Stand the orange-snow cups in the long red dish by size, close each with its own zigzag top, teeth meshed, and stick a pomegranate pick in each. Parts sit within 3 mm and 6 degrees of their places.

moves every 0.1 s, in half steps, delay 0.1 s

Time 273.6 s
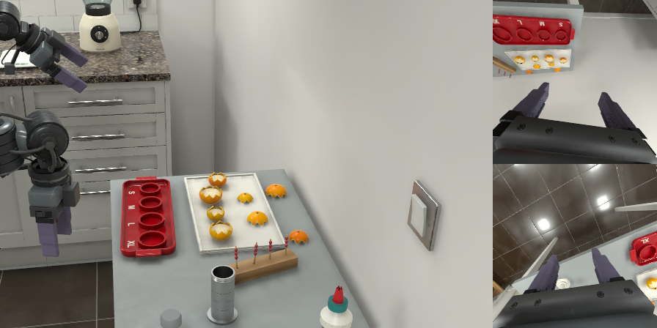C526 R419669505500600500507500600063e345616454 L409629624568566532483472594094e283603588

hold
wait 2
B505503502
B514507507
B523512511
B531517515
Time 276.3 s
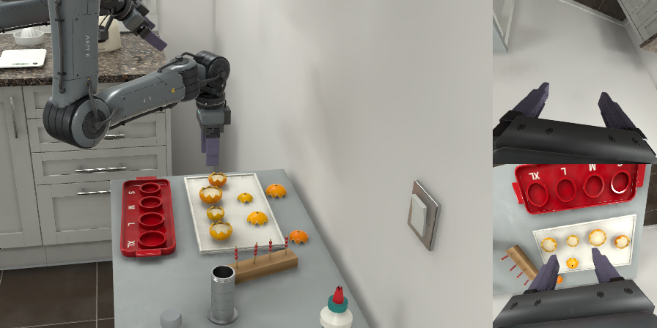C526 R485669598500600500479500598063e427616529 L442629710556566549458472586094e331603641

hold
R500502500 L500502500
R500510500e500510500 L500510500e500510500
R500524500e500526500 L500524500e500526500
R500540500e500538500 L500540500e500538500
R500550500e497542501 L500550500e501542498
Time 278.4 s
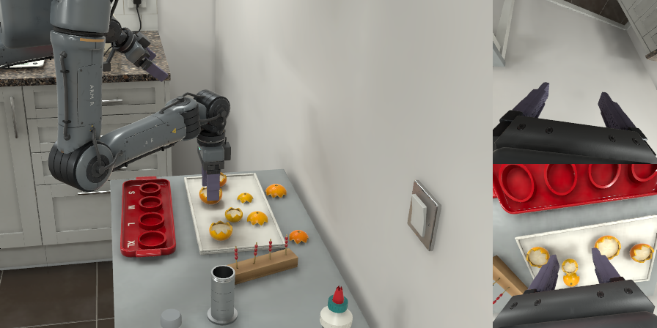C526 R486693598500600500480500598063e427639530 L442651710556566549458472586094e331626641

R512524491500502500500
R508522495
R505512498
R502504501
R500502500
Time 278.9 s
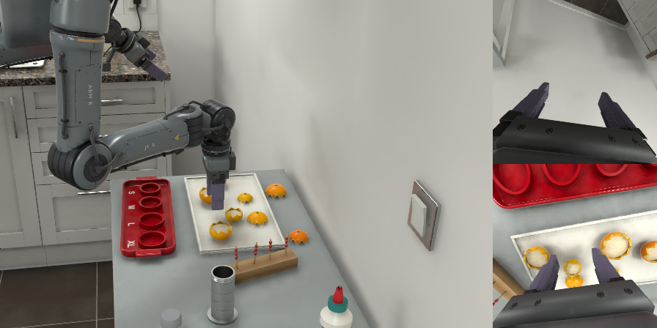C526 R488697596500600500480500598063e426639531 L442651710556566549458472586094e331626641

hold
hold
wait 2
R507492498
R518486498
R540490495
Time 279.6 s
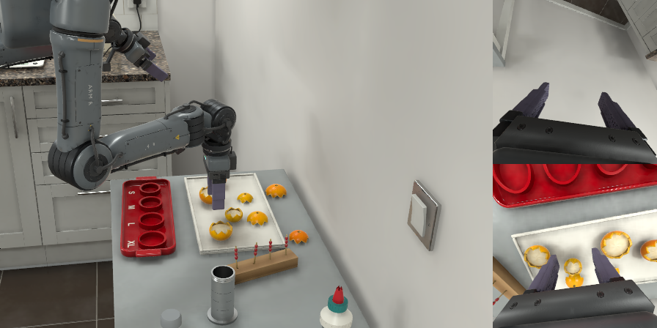C526 R489696596500600500480500598063e427639531 L442651710556566549458472586094e331626641

R555498495
R546506496
R524510498
R509510499
R504506499
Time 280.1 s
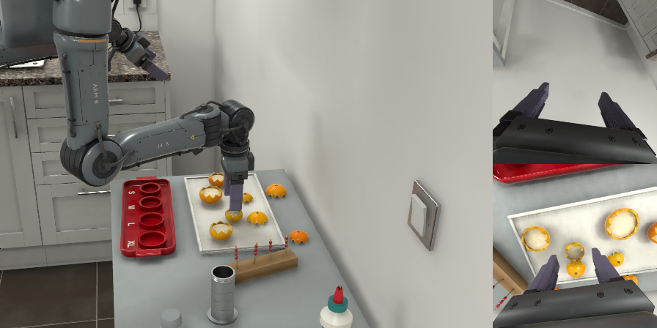C526 R499697595500600500480500598063e431639537 L442651710556566549458472586094e331626641

R503502499
hold
hold
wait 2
R500508500
R500518500
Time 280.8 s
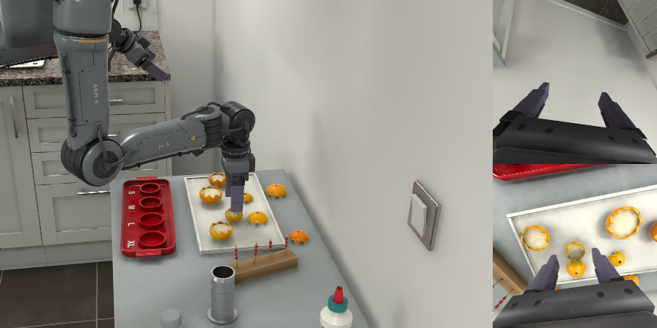C526 R499697595500600500480500598063e431639537 L442651710556566549458472586094e331626641

R500528500
R500532500
R498526499
R500518500
R500510500
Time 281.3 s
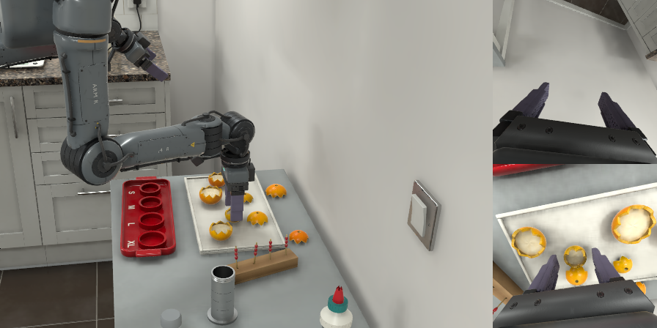C526 R499704595500600500481500598063e430639538 L442651710556566549458472586094e331626641

hold
hold
R500500500500500500477
hold
hold
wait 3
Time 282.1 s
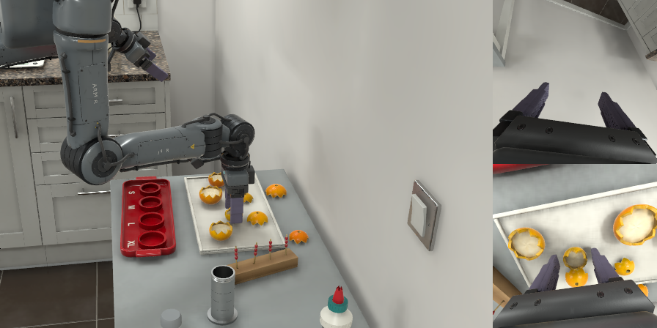C526 R499705595500600500480500598046e430639538 L442651710556566549458472586094e331626641

hold
hold
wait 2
R500484500
R497466503
R481450512500502500500
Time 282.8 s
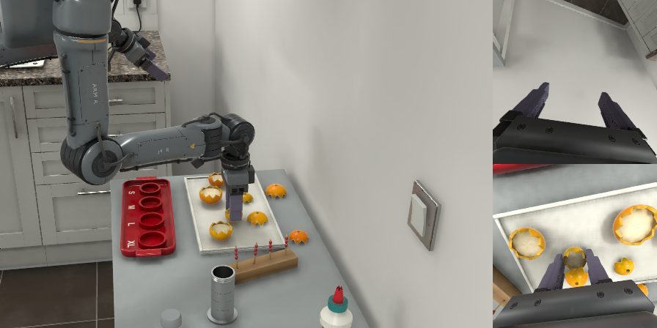C526 R499703595500600500480500598042e430639537 L442651710556566549458472586094e331626641

R459444524500506500500
R435462538500510500500
R417486553500512500500
R408498558500514500500
R408500558500514500500
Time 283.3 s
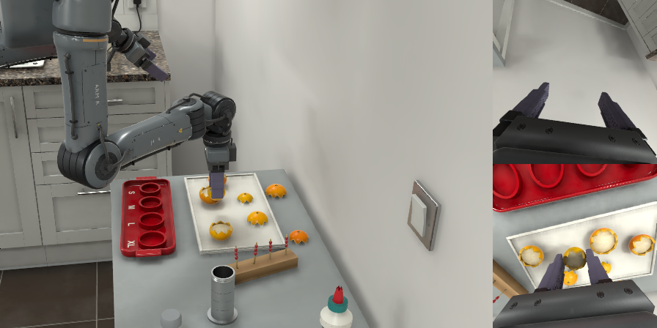C526 R486694603500600500487500599042e431639532 L442651710556566549458472586094e331626641

R409500556502514501500
R409500556501514503500
R408500558499514502500
R410500559500512500500
R414506556502512501500
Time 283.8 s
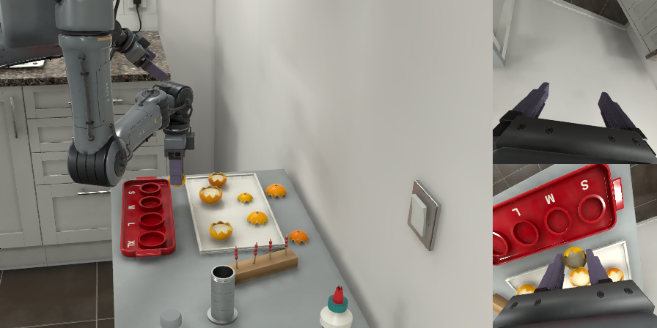C526 R460694619500600500501500600042e435639534 L442651710556566549458472586094e331626641

R421512548502512501500
R449520530500508500500
R481524512
R497518503
R497510501
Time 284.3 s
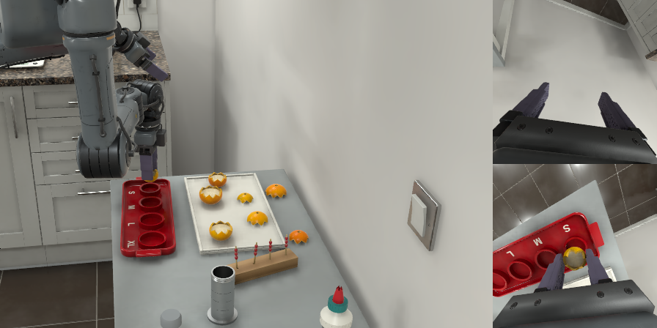C526 R444698629501600500509500600042e435639541 L442651710556566549458472586094e331626641

hold
hold
hold
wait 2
R500508500
R499516502500498500500
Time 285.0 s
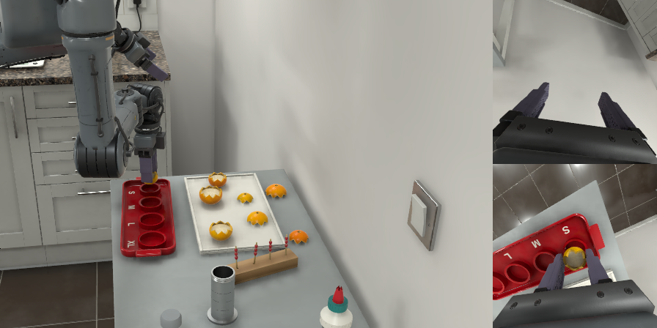C526 R444699630500600500509500600042e434639541 L442651710556566549458472586094e331626641

R499524502
R499526502
R500522500
R500516500500500500514
hold
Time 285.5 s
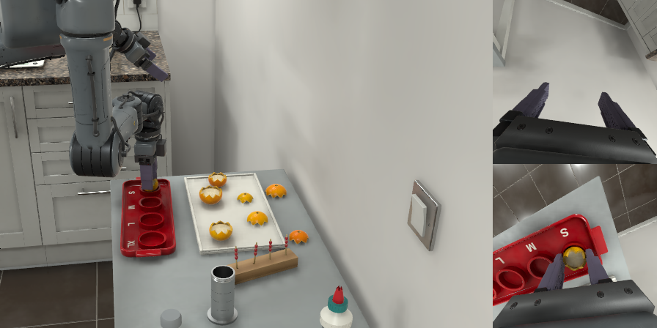C526 R444705630500600500508500600042e432639542 L442651710556566549458472586094e331626641

hold
hold
hold
hold
R500484500
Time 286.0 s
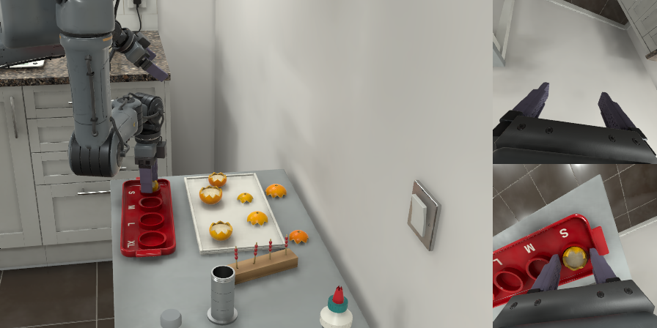C526 R444706630500600500508500600056e431639542 L442651710556566549458472586094e331626641

R504466499500498500512
R528452506500496500500
R553448511500494500500
R580466519500490500500
R598488523499488502500
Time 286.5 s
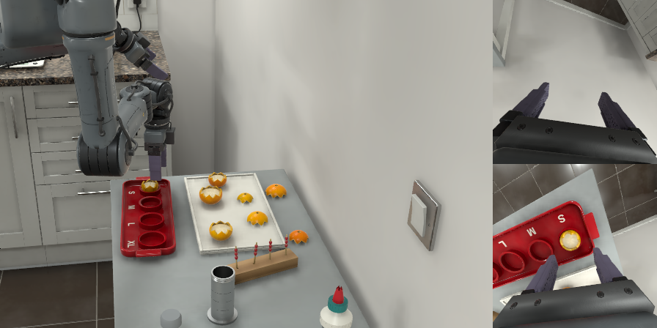C526 R452695632501600500504500600068e436639543 L442651710556566549458472586094e331626641

R604500523499486502500
R604500523500486500500
R602500523501488498500
R594500522501488498500
R565506515
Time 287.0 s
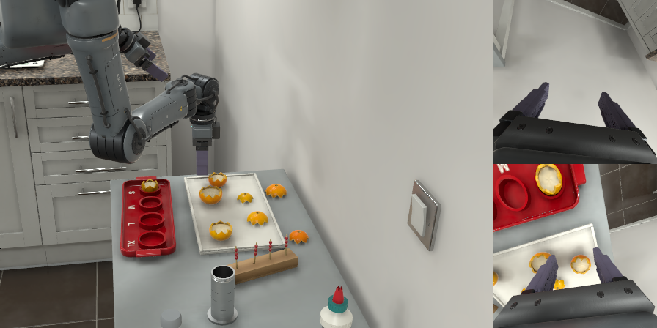C526 R480695638500600500492500600068e440637556 L442651710556566549458472586094e331626641

R534510506500496500500
R514510503
R506506502
R502502501
hold
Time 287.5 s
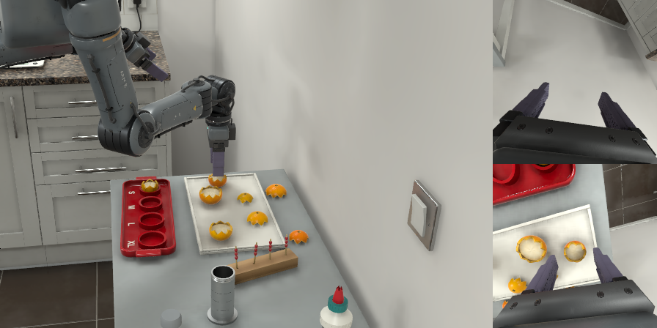C526 R488697640500600500489500599068e444636561 L442651710556566549458472586094e331626641

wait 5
R501500498
hold
hold
hold
R500510500
R500520500
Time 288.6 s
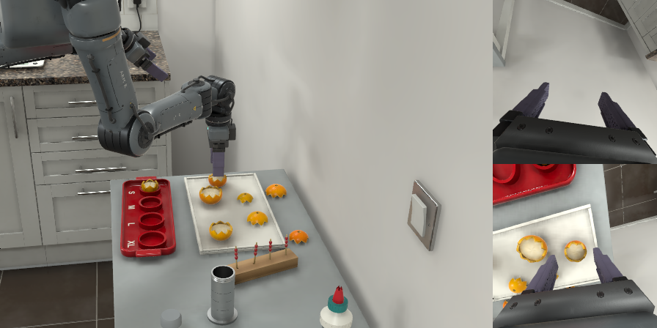C526 R488697639500600500489500599068e444636561 L442651710556566549458472586094e331626641

R500528500
R502534501
R502530501
R500520500
R500510500
